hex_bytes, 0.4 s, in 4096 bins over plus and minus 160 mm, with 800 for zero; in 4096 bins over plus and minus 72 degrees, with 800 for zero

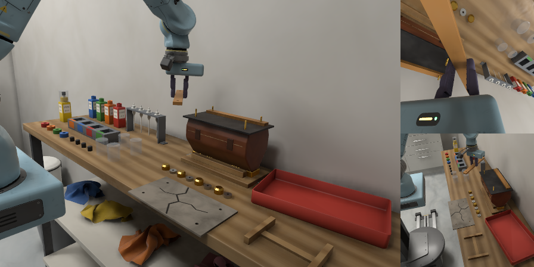R -66 122 813, -1 100 0, -100 -1 -4, 23. Base. Camera 350, 1 28 96, 100 -5 0

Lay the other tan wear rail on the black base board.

9BB3BB8248037FB455FFF800800800
